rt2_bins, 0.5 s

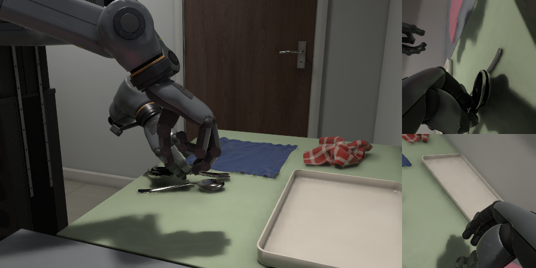R 566 -309 132, -13 0 -99, 94 32 -13, 28, tips 17 24 124, 26 69 124, 6 69 125, -13 41 66. L 472 -103 30, 53 28 -80, -52 85 -5, 0, tips 17 -40 123, 24 -53 124, 6 -55 124, -13 -41 58. Base. Camera 803 -838 333, -35 90 -26, 93 37 0

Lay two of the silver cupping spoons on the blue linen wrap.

0 128 128 128 128 128 128 179 128 128 128 128 128 128 128 128 128 128 128 128 127 128 140 128 128 128 255 128 126 127 128 129 128 128 129 128 128 127 127 128 128 128
